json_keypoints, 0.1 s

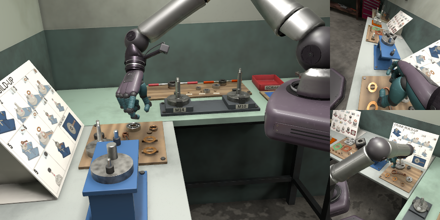R 491 182 119, -24 -4 -97, -15 99 -1, 27, tips 16 17 109, 16 76 109, 6 43 73, -10 40 65, -21 39 59. Base. Camera -17 837 491, 50 -77 -40, -84 -53 -4
{"arm": {"points": [520.8, 187.4, 235.4, 495.0, 158.8, 119.3, 487.9, 205.6, 119.0], "thumb": [15.9, 17.4, 108.9], "index": [16.2, 76.1, 108.6], "middle": [6.3, 43.4, 73.1], "ring": [-9.7, 40.4, 65.1], "little": [-21.4, 39.3, 59.0]}, "base": [0.0, 0.0, 0.000]}

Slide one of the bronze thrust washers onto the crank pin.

{"arm": {"points": [545.6, 144.8, 183.4, 509.5, 115.5, 70.1, 503.6, 164.7, 70.1], "thumb": [16.3, 15.9, 107.2], "index": [16.3, 78.5, 107.9], "middle": [6.3, 43.4, 74.2], "ring": [-9.7, 40.6, 66.1], "little": [-21.2, 39.5, 59.0]}, "base": [-0.1, 0.0, 0.000]}
